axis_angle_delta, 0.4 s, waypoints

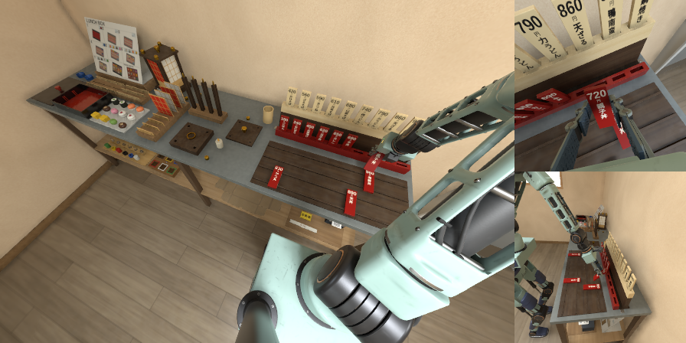R 589 -148 142, 51 -9 -85, -16 -99 1, 41. Base. Camera -16 161 718, 49 20 -85, 38 -92 0

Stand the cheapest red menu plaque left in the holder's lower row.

position: 2.0 3.0 1.0; rotation: -0.13 -0.98 0.14 18.0; gripper: 3.1
base: 0.0 0.0 0.0
